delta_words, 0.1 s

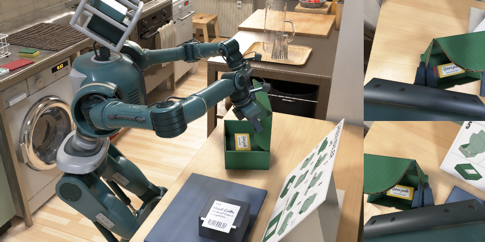R 241 704 1249, 46 88 14, 30 0 -95, 2. L 258 703 1500, 43 88 -22, -45 0 -89, 2. Base. Camera 1682, -1 47 88, 100 2 0

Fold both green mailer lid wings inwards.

R left 7 down 3 away 14 cw 15 tipright 2 close 2 L left 9 down 5 near 12 tipnear 1 ccw 15 tipright 2 close 2 B500500500
